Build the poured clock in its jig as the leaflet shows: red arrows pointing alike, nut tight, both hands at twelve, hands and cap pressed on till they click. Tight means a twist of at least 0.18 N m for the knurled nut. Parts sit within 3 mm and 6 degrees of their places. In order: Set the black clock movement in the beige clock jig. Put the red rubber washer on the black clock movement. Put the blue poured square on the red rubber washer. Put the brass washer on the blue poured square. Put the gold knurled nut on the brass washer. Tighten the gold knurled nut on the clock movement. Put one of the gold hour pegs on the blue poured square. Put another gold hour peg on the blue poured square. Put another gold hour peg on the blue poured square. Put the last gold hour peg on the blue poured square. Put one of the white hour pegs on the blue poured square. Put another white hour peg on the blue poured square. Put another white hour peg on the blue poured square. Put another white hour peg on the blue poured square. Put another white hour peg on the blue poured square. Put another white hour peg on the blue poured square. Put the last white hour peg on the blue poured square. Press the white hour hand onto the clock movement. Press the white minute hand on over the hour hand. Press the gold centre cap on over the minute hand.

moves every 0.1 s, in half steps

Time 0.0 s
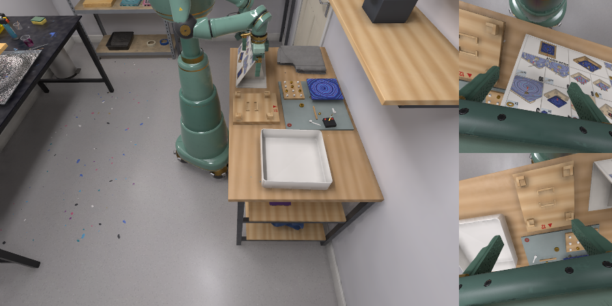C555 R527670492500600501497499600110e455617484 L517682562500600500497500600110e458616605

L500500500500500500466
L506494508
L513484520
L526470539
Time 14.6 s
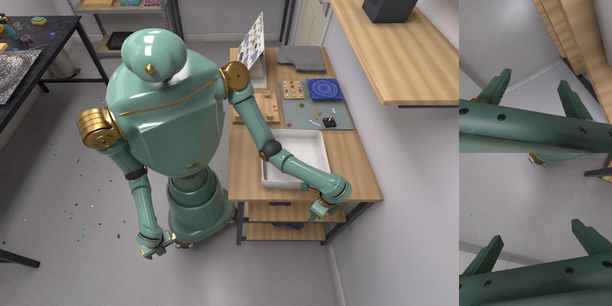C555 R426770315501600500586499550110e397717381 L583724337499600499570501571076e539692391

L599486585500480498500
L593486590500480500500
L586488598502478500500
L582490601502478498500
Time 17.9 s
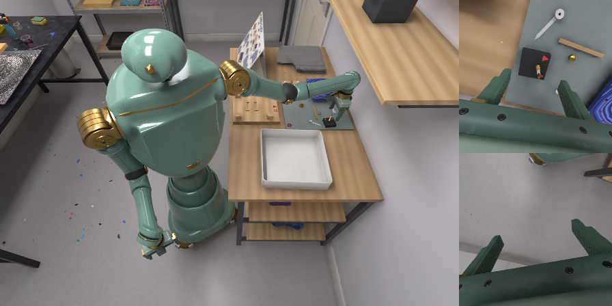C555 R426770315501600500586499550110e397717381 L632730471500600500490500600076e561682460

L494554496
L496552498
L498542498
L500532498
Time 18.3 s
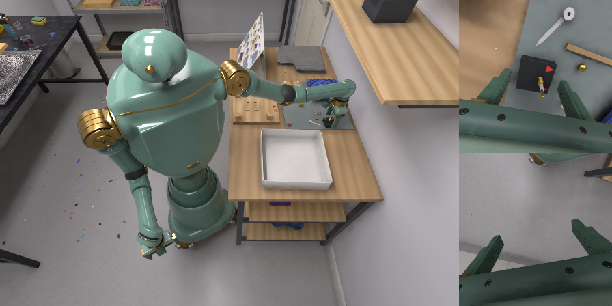C555 R426770315501600500586499550110e397717381 L631741470500600500490500600076e559684460

L500522500
L500510502
hold
hold
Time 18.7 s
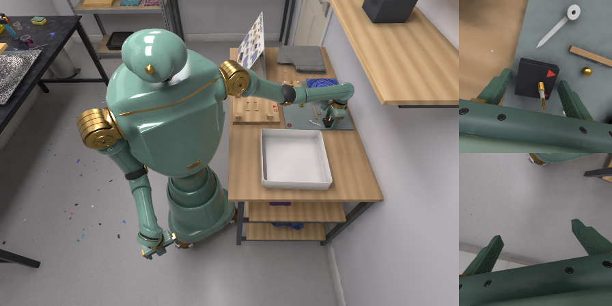C555 R426770315501600500586499550110e397717381 L631744471500600500490500600076e560684460

hold
hold
R485492493500492500500 L500500500500500500468
R473484488500486500500
R477488490 L500498498e499492518
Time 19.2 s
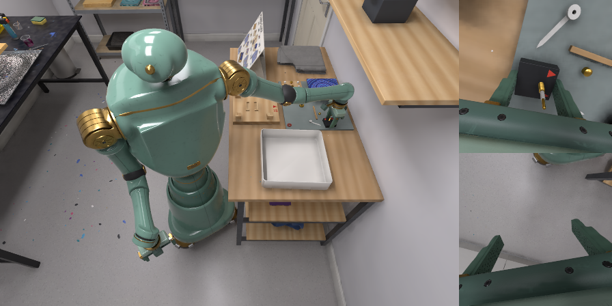C555 R423768313501600500583499556110e396718380 L631744470500600500490500600055e560684460

Le497484532
L500498500e497478534
Le499474532
R490494495500494500500 L498494500498500500500e499476530
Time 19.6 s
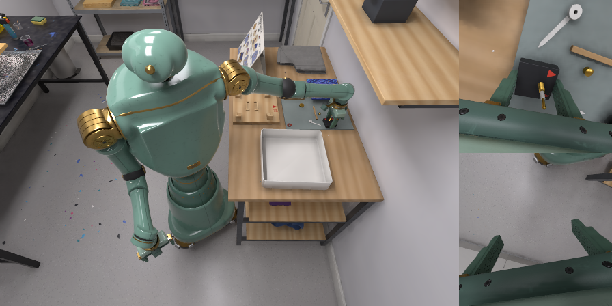C555 R422768313501600500583499556110e395718380 L631744471500600501490499599055e559680466

R465482483500478500500 L496482500498502500500e496482526
R438468471500460500500 L490470505498506500500
R421460463500444500500 L470468520500512500500
R413454461500436500500 L447474536500522502500
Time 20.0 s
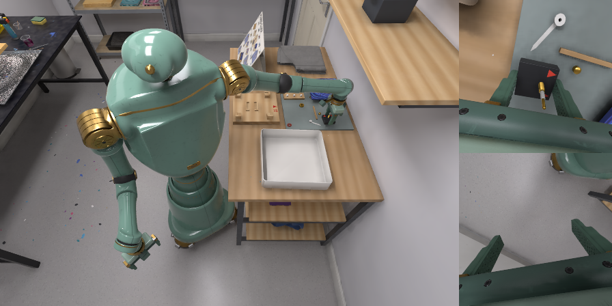C555 R409761307501600500560499580110e387717375 L627739473501600500497500600055e556678473

R411454460500432500500 L425484554500532502500
R415456461500432500500 L412492567500540502500
R417458461500432502500 L399500578500548502500
R417456461500432502500 L391504581502556502500
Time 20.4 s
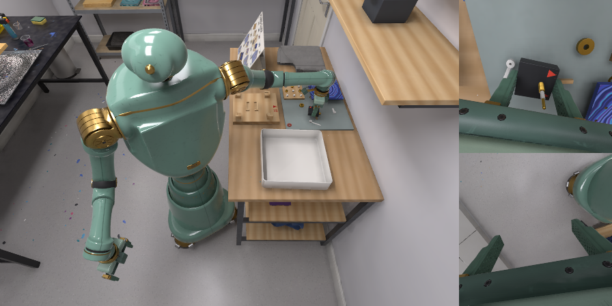C555 R391751298500600500514500599110e370713366 L608737487501600500527500596055e538683487

R417458463500436500500e435470462 L387504579502562502500e392520545
R419458463500442500500e447470467 L381502574500566502500e387516537
R430464468500454500500 L378500564500566502500e386514525
R442470473500464502500e452466476 L375496558502568502500e383516512
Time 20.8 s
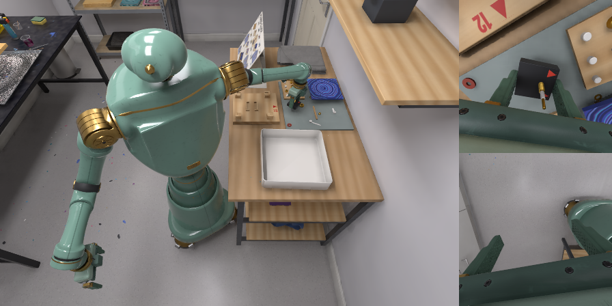C555 R375743291501600500475500597110e358707359 L583737502501600500569499573055e514687495

R455478480500476502500e452466480 L370492545502566504500e381510504
R469484485500484500500e467474485 L367488531500566504500e378500500
R485492491500494500500 L370482517500562504500e380494492
L377480506500556502500
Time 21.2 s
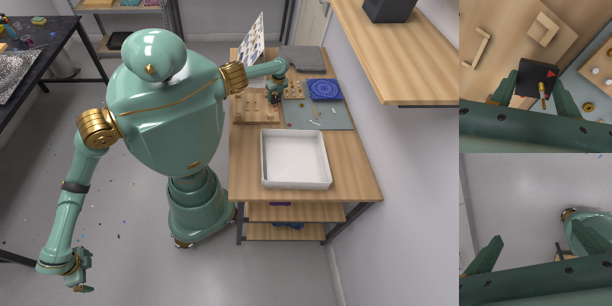C555 R370741288500600500465500594110e351702356 L556734508501600501594499534055e488687494

L388482495500546502500
L401484488498538504500e410486474
L415486485498532504500e424490470
L427490484500526502500e432490468
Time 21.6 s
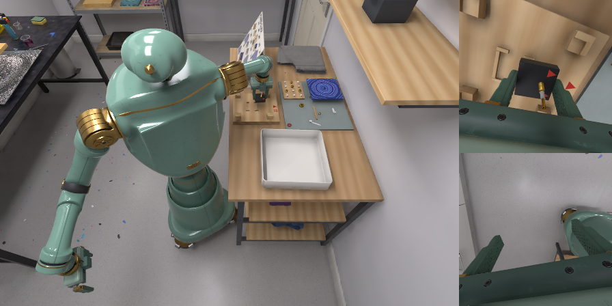C555 R369741288500600500465500594110e351702356 L538731505501600500599499510055e468685489

L439496483500520502500e445496467
L455504484498512502500
L477514490498506502500
R500498502 L492520497e493506489
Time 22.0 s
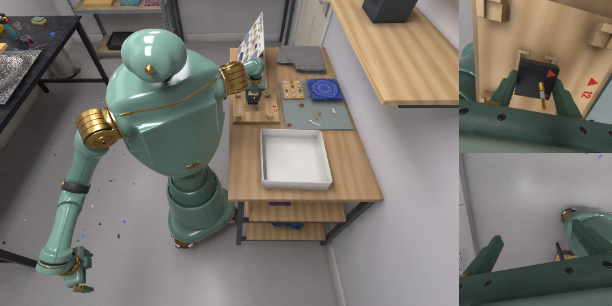C555 R370741288500600500465500594110e351702356 L528732502500600500600500500055e460685483

L498514500500502500500e496500498
hold
hold
hold
hold
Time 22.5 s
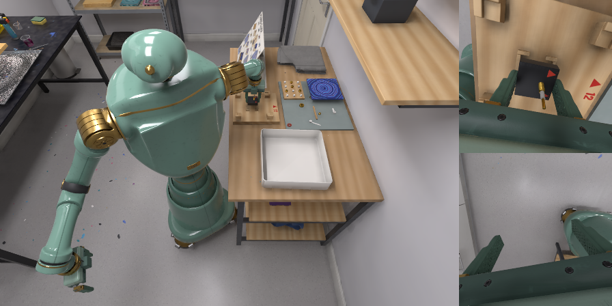C555 R370741288500600500465500594110e351702356 L528733502500600500600500499055e459685482

L500504500
L500510498e496494502
L498512498e496490504
L498510498e496494502
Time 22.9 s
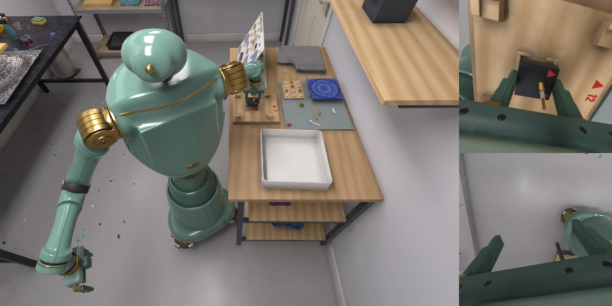C555 R369740288500600500465500594110e351702356 L528735502500600500600500499055e459684483

L498510498e496496500
L498510498e496494502
L498510498e496494502
L498510498e496494502
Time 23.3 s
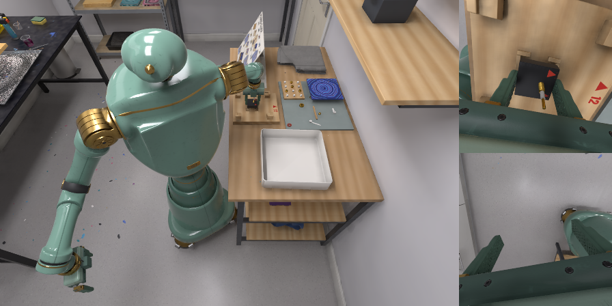C555 R369741288500600500465500594110e351702356 L528737502500600500600500499055e458683483

L498510498e498496502
L500510500
L500510500
L500508500e500496502
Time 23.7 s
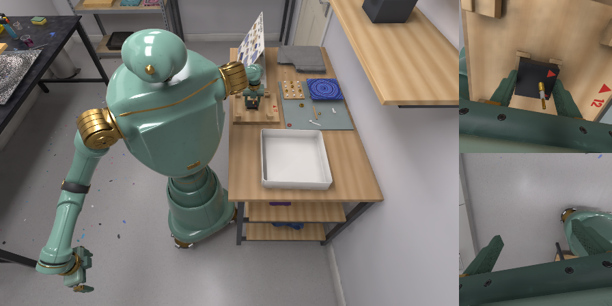C555 R370741288500600500465500594110e351702356 L528740501500600500600500499055e458683483

L500510500e500494504
L500510500
L500508500
L500500500
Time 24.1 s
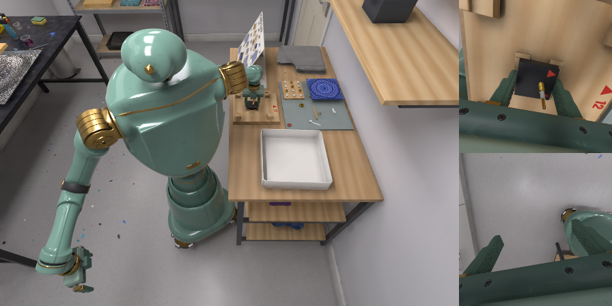C555 R369741288500600500465500594110e351702356 L527741501500600500600500499055e458683483

hold
hold
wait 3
L500500500500500500515
hold
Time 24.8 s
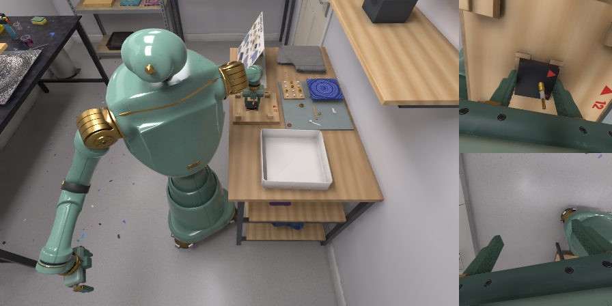C555 R369741288500600500465500594110e351702356 L527741501500600500600500499059e458683483

hold
hold
L500496500
L500480498
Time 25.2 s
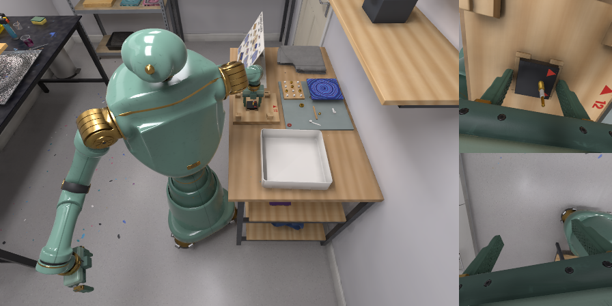C555 R370741288500600500465500594110e351702356 L527740501500600500600500499070e457682483

L500460498
L500438500e496464524
L506432495e506480519
L537456471e535512517
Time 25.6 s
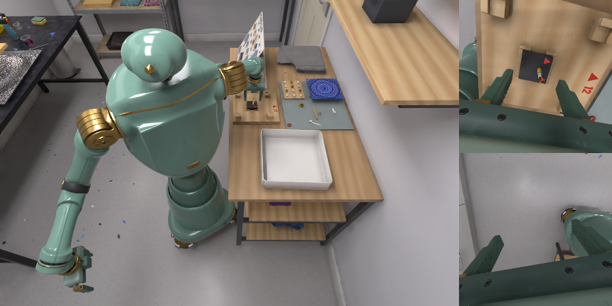C555 R369741288500600500465500594110e351702356 L529728500500600501600500500070e457677487

L571488448500498500500e564526527
L592510433e587526535
L598516432500498500500e599522536
L600512434498498500500e610518533
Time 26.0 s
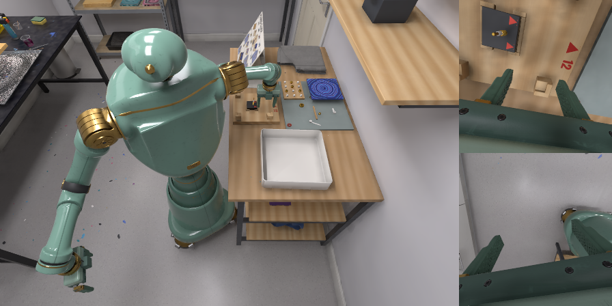C555 R370740288500600500465500594110e351702356 L545729488500600501600500501070e474682494

L602506436498498500500e616510530
L597502444e611508517
L586506451500498498500
L576512458
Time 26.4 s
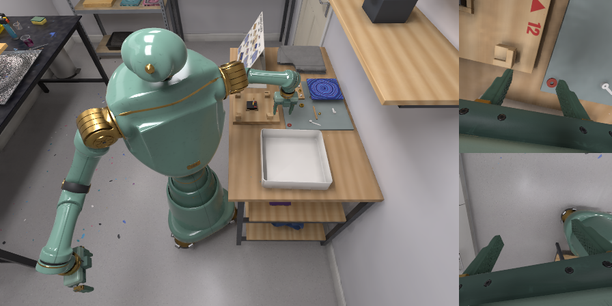C555 R370740288500600500465500594110e351701356 L566731476499600500600501502070e497684498

L565516465
L551522472
L538526481e534526477
L521526490
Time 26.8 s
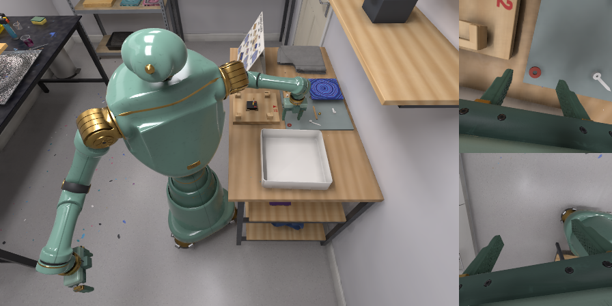C555 R370741288500600500465500594110e351702356 L578736470500600500600500502070e509687495

L508522495
L500512498500498500500
L500504500
hold
hold
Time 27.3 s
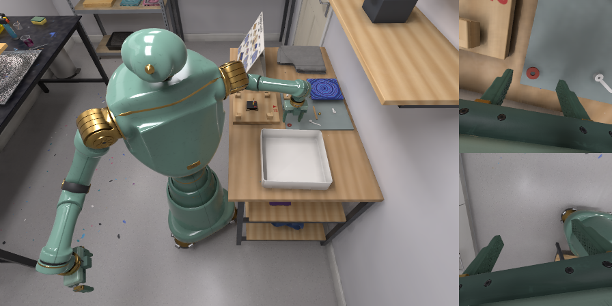C555 R370741288500600500465500594110e351702356 L578738469499600500600501503070e510689493

L496512498500500498468
L494524496
L494530496
L498528498
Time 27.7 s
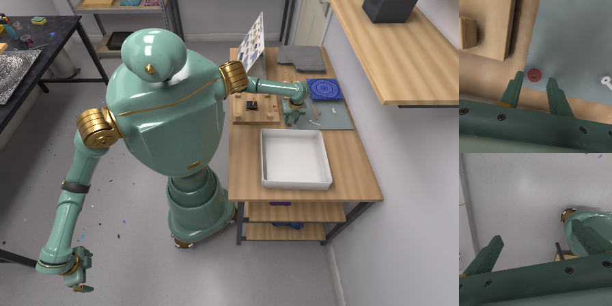C555 R369741288500600500465500594110e351702356 L577742469500600500600500503038e508692491

L498524500e493518485
L498518502e495514488
L500508500e497508492
hold
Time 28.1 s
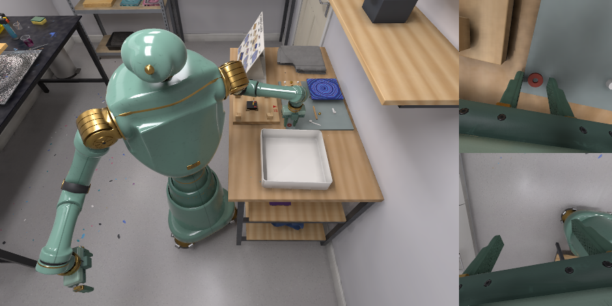C555 R369741288500600500465500594110e351702356 L577746469500600500600500503038e508695489

L500504500
hold
L500504500500500500481
hold
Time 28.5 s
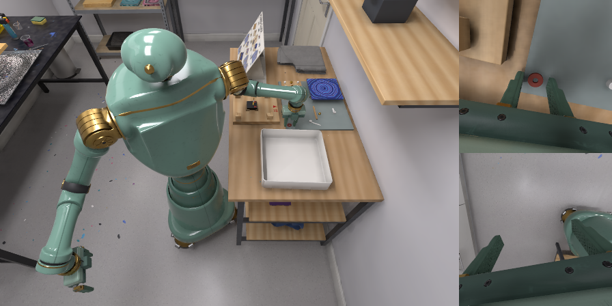C555 R369741288500600500465500594110e351702356 L577746468500600500600500503024e508695489

hold
hold
L502502500
L502494500500500500497
L500486500
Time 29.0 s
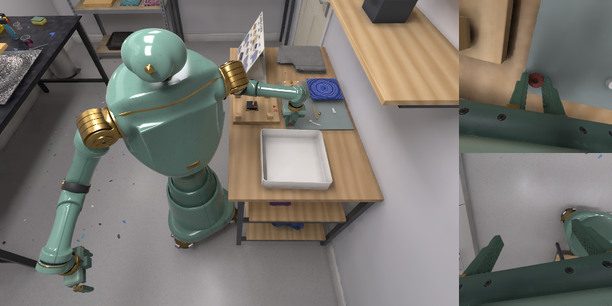C555 R370741288500600500465500594110e351702356 L577745468500600500600500503022e508694489

L500476500
L498470502
L487466511500496500500
L476462524500492500500
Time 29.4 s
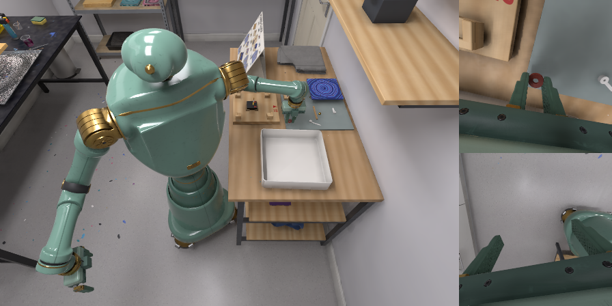C555 R370741288500600500465500594110e351702356 L575739470500600500600499505022e507691493

L454464544500484500500e450476524
L435468563500478500500e424476520
L420470574500472502500e408470518
L411466577500468502500e402464514
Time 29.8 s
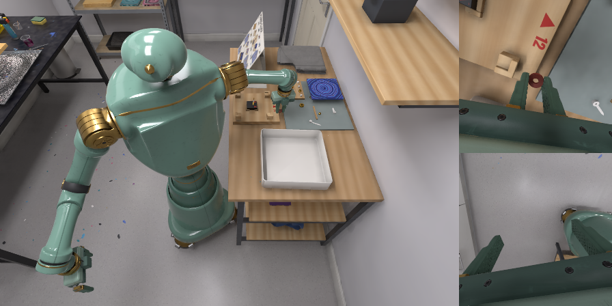C555 R369741288500600500465500594110e351702356 L561732483500600500598500522022e493685497

L410464573500466500500e402474498
L415464561500468500500e411484485
L419466551500472502500e421480483
L424470542500478502500e429472486
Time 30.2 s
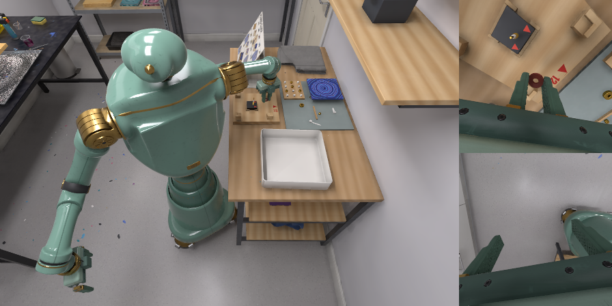C555 R369740288500600500465500594110e351702356 L543724496501600500590499543022e473680495

L433476535500482502500e440490477
L440484527500486502500e450504470
L450496520500488502500
L463506515500492500500
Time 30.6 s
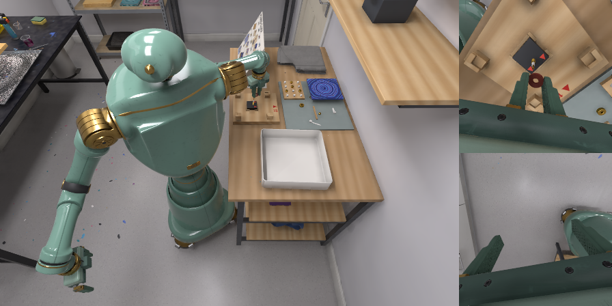C555 R369741288500600500465500594110e351702356 L531722501500600500586500552022e462679489

L479514508500496500500
L494518503
L500514500
hold
